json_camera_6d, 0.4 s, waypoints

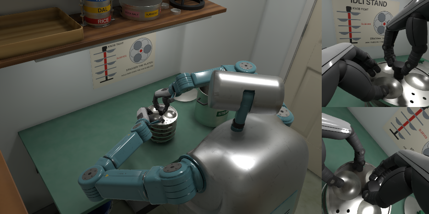R 0 10 1381, -6 79 61, -74 -45 50, 26, tips 18 27 124, 22 66 125, 4 70 125. L -38 48 1363, 45 16 88, 56 71 -42, 33, tips 16 -24 124, 21 -71 126, 5 -72 126. Base. Camera 1042, 6 -78 -62
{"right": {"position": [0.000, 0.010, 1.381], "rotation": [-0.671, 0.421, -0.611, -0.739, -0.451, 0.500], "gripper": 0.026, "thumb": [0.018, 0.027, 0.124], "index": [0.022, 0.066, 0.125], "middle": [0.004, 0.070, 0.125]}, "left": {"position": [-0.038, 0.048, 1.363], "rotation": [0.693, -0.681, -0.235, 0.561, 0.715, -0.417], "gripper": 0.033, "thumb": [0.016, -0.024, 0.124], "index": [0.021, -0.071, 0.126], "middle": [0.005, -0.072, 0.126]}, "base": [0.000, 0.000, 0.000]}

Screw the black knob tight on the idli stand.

{"right": {"position": [0.002, 0.010, 1.383], "rotation": [-0.718, 0.394, -0.573, -0.693, -0.476, 0.541], "gripper": 0.031, "thumb": [0.015, 0.024, 0.124], "index": [0.021, 0.070, 0.125], "middle": [0.004, 0.071, 0.125]}, "left": {"position": [-0.038, 0.051, 1.364], "rotation": [0.693, -0.684, -0.229, 0.563, 0.711, -0.422], "gripper": 0.034, "thumb": [0.015, -0.021, 0.124], "index": [0.021, -0.071, 0.126], "middle": [0.004, -0.069, 0.125]}, "base": [0.000, 0.000, 0.000]}
